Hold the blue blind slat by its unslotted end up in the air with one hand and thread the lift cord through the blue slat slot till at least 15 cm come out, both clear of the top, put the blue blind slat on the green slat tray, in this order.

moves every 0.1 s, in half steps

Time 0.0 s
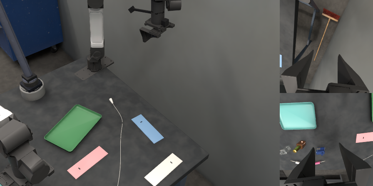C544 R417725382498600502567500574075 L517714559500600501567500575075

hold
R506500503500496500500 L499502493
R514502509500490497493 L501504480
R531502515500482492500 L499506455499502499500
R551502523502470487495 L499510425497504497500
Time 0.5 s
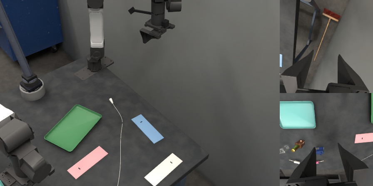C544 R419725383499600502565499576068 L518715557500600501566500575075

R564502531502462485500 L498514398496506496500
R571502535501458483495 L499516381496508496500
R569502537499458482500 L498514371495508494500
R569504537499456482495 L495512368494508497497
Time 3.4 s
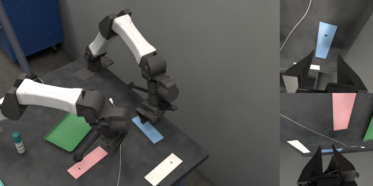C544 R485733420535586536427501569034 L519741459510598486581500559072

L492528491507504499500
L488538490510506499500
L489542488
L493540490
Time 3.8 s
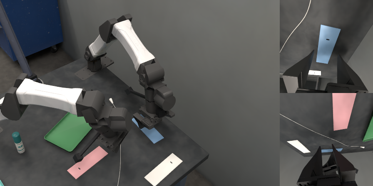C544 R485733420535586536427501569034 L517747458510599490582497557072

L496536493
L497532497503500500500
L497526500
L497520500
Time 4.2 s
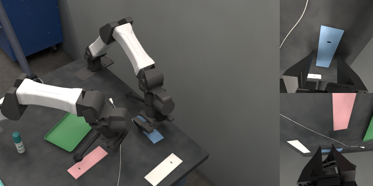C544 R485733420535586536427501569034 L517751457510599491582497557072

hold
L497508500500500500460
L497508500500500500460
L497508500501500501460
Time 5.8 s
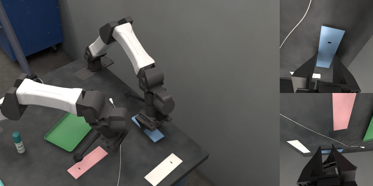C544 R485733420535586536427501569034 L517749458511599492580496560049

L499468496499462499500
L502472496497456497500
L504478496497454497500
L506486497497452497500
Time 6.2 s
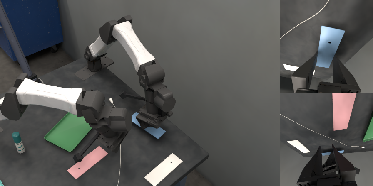C544 R485733420535586536427501569034 L516745458513599495563496577049

L507490499497452497500
L507492499497452497500
L507494499497452497500
L506494500497452497500
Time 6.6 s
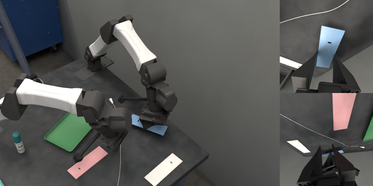C544 R485733420535586536427501569034 L517745458515599498539496592049

L506494500497452497500
L504494502497450497500
L503494503497450497500
L501494504497452497500
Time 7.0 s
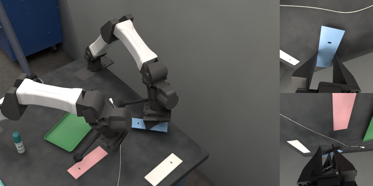C544 R485733420535586536427501569034 L517745457516599501515497599049

L501496504499452499500
L503496506499452499500
L503496506499452499500
L503496506499452499500
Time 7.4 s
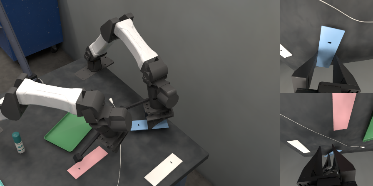C544 R485733420535586536427501569034 L518745458516599504487498599049

L503498503499452499500
L503498503497452497500
L503498503497452497500
L503500503497454497500
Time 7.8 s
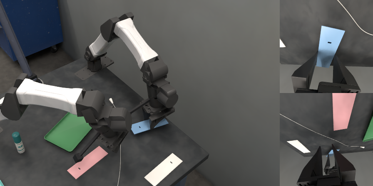C544 R485733420535586536427501569034 L518746458515599509457499590049

L503510503499464499500
L503520503499472499500
L503526503499482499500
L506526503499486499521
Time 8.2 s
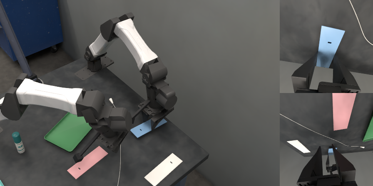C544 R485733420535586536427501569034 L518748458514598511442499582049

L506518503
hold
hold
L503502503
L503492503500500500500
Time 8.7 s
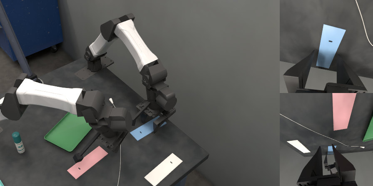C544 R485733420535586536427501569034 L518751458514598510439500579070

L504478504500504500500
L507460505499514499500
L510446505497524497500
L510452502494534497500
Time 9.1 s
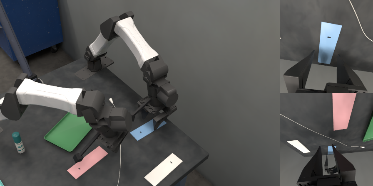C544 R485733420535586536427501569034 L519745459515598509447500584070

L510466499493540495500
L508480500494544497500
L510484499495546494500
L507486502495546494500
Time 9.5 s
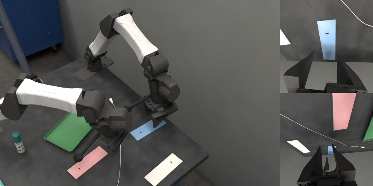C544 R485733420535586536427501569034 L520742459518598502470504595070

L506488503493548495500
L506490503494548497500
L507492505494548497500
L506492503496546496500
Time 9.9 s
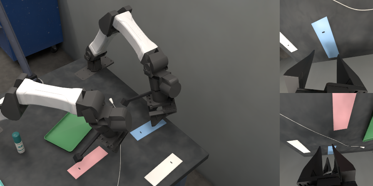C544 R485733420535586536427501569034 L521741460520598493498507600070

L506492503496546496500
L508490503494546497500
L508492506494548497500
L508492506493548495500
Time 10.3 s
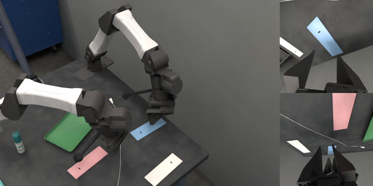C544 R485733420535586536427501569034 L522740460518597486526509596070

L507492505493548495500
L507494505493548495500
L507494505496548496500
L507494505496546496500
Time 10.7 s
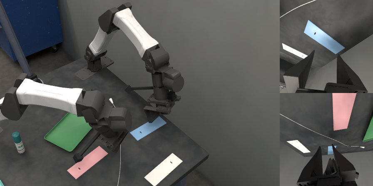C544 R485733420535586536427501569034 L523740461515596478552511585070

L507492505493546495500
L508492503493546495500
L508494503493546495500
L508494503493548495500
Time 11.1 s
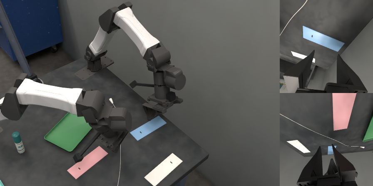C544 R485733420535586536427501569034 L524739462511596473571512570070

L507494505493548495500
L506494503493548495500
L506496503495548494500
L506496503495548494500
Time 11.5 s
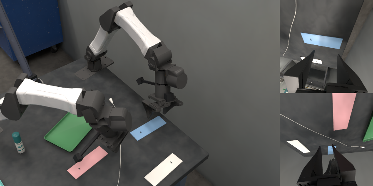C544 R485733420535586536427501569034 L525739463504594467589512543070

L506496503496546496500
L506496503494546497500
L506498503494546497500
L507502505494548497500
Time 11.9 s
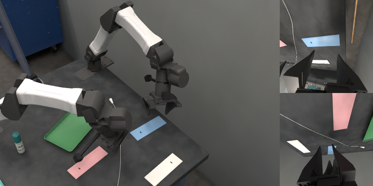C544 R485733420535586536427501569034 L525738463496593464598510517070

L505506506496548498500
L505506506496548498500
L505506506496546496500
L505506506496546496500
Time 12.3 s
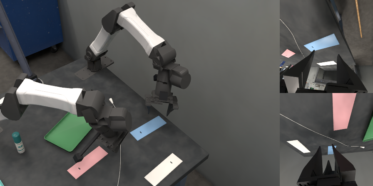C544 R485733420535586536427501569034 L526739464488593464599508489070

L507506505494546497500
L507506505494548497500
L507504505494548497500
L507504505494548497500
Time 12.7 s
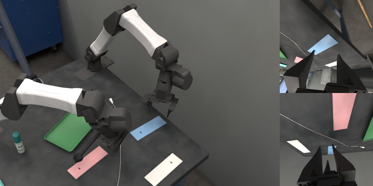C544 R485733420535586536427501569034 L527740465480592466592506461070

L508504506496546498500
L507506507497546497500
L507508507496546496500
L505508506494548497500
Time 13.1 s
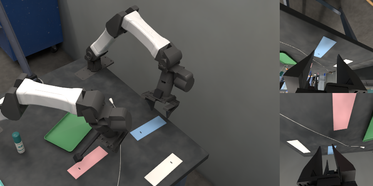C544 R485733420535586536427501569034 L528741466473592470578503437070

L505508506494544497500
L506506503496536498500
L503504503497528500500
hold
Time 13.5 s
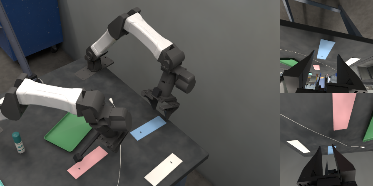C544 R485733420535586536427501569034 L529741467469591474564501423070

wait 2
L503502500
L503504500
L501510501501502501500
L500520503504504502500
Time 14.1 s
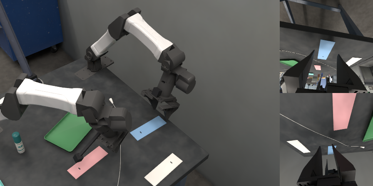C544 R485733420535586536427501569034 L528742467467591476561501421070

L500532503507504502500
L501538504508506503500
L500540503
L500536500
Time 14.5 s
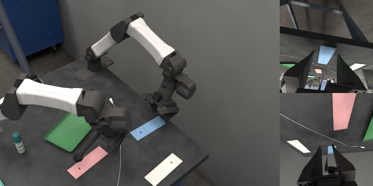C544 R485733420535586536427501569034 L528747467466592480559505420070

L500532500
L500528500
L496522498
hold
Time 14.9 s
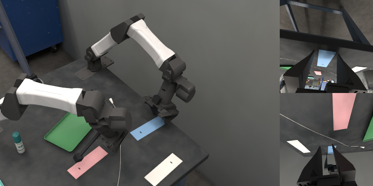C544 R485733420535586536427501569034 L529751467466592479559504419070

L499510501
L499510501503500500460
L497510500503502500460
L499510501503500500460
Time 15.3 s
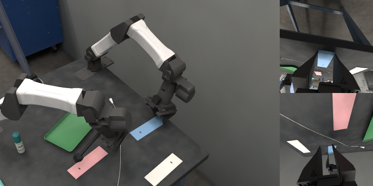C544 R485733420535586536427501569034 L528751468466592480559505420049

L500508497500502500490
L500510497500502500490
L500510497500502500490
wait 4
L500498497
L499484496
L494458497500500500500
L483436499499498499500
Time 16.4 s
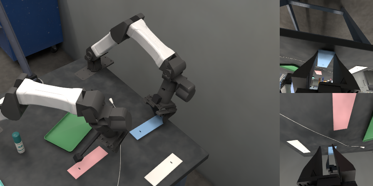C544 R485733420535586536427501569034 L528748468465592481559505419049

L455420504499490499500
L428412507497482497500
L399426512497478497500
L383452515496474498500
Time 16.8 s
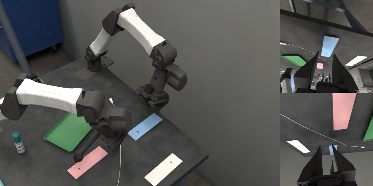C544 R485733420535586536427501569034 L520737468468592478564504423043

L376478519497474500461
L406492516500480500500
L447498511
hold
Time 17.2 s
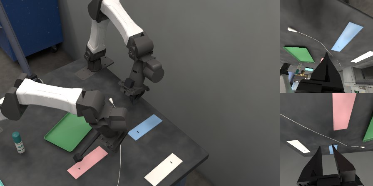C544 R485733421535586536427501569034 L502733471472592472574502433000

hold
hold
R500500500500500500500 L500500500500500500500
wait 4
L514502501500502500513
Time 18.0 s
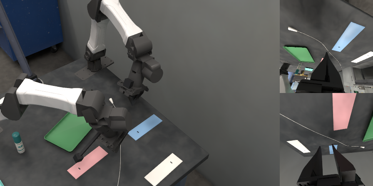C544 R485733420535586536428501569034 L502733471472592472574502433002

L531504501500504500540
L561508498499506499540
L589512496497508500535
L605526496496510498500
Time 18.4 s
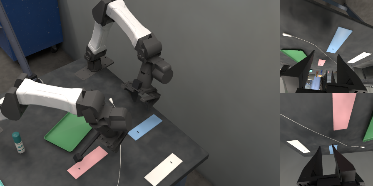C544 R485733420535586536428501569034 L510734470472592473572501431070

L602538498497512500500
L578542502497510500500
L551536502499508501500
L527522502
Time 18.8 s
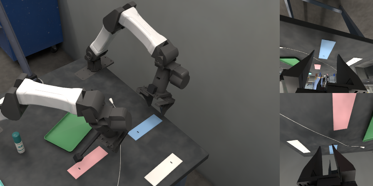C544 R485733420535586536428501569034 L524740470470592473568500426070

hold
hold
hold
L499512496
L495520494503500503500
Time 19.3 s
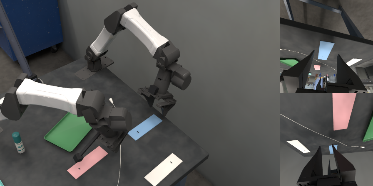C544 R485733420535586536428501569034 L525741470470592473567500426070

L489532494506500503500
L483540491508502503500
L482542489
L489540491
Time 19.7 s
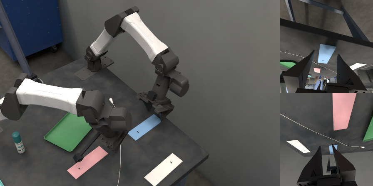C544 R485733420535586536428501569034 L524747469469592476566503425070

L494536497501500501500
L500532500
hold
L496514498
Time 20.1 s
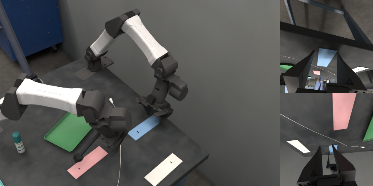C544 R485733420535586536428501569034 L523751468469592476566503425070

L497510500501500501460
L499510501501500501460
L499510499500500500460
L501510499500500500490
L499510496500500500490
L501510499500500500490
L501510499
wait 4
L500498497
L499482499
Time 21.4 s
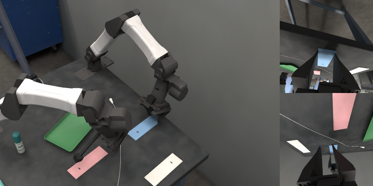C544 R485733420535586536428501569034 L523751468468592477566504425049

L490450501500498500500
L476418500499496499500
L446402504497490497500
L418406505496484496500
